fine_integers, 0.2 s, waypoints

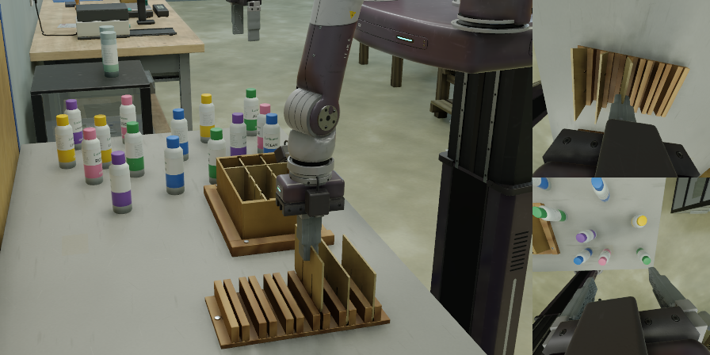R 240 -499 302, 0 0 -100, 0 -100 0, 94. L 453 286 109, 0 0 -100, 99 -16 0, 2. Base. Camera 906 1162 625, -37 -85 -37, -92 40 0
23954,-49889,30250,-31406,-3,46,9400,45309,28562,10905,23880,20396,68,175,0,0,0

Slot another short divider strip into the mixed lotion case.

23895,-49918,30249,-31406,-2,20,9400,45189,27978,15840,24553,19582,78,0,-12,3,-1
